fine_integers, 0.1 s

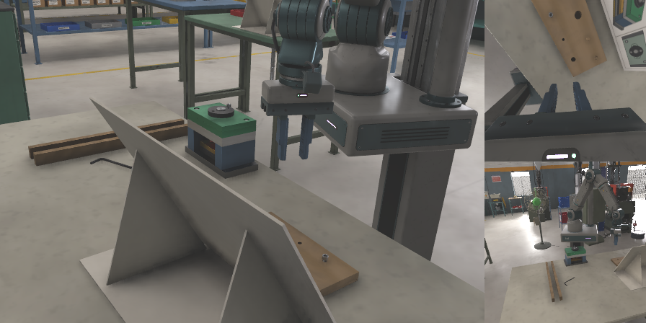R 338 344 968, 0 0 -100, 100 -4 0, 28. Base. Camera 620 1087 1294, -23 -89 -40, -97 24 3
33754,34426,96849,22676,21742,-1,2774,0,0,0

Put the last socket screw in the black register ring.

33148,39671,95534,21305,23085,-4,2774,-10,-1,-2
